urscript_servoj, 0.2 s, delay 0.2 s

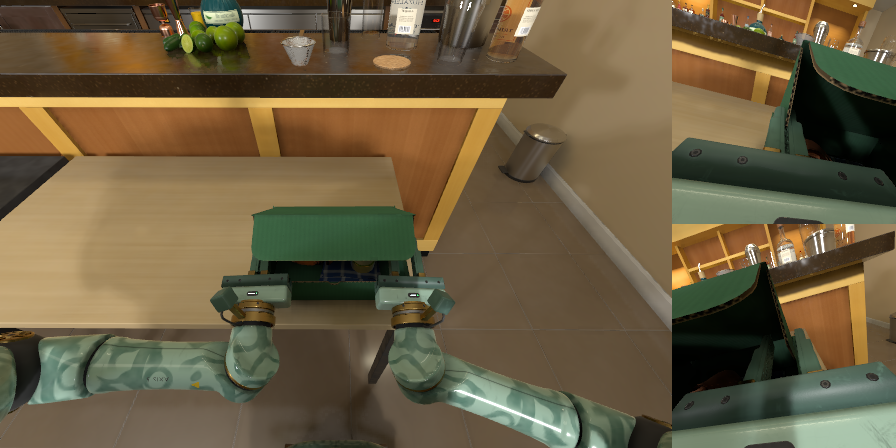R joints 24 34 -68 120 -49 -86 117, 475 -129 135, 99 -3 16, -2 -100 -3, 28. L joints 49 38 -95 121 -27 -112 137, 477 139 137, 99 3 15, 3 -100 3, 2. Torso joints 261. Base. Head 0 49. Camera 177 0 533, 66 0 -75, 0 -100 0
servoj([0.4264, 0.5885, -1.1798, 2.0895, -0.8556, -1.4943, 2.0407]) # right
rq_move(190) # right
servoj([0.8572, 0.6706, -1.6587, 2.1069, -0.4652, -1.9588, 2.3879]) # left
rq_move(250) # left
set_torso([0.261])
set_base([0.000, 0.000, 0.0000])
set_head([-0.0003, 0.8485])

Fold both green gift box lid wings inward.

servoj([0.3163, 0.6319, -1.2302, 2.1937, -0.9362, -1.5769, 2.0532]) # right
servoj([0.8553, 0.6669, -1.6591, 2.0975, -0.4744, -1.9616, 2.3954]) # left
rq_move(255) # left
set_base([0.000, 0.000, 0.0003])
set_head([0.0011, 0.8485])
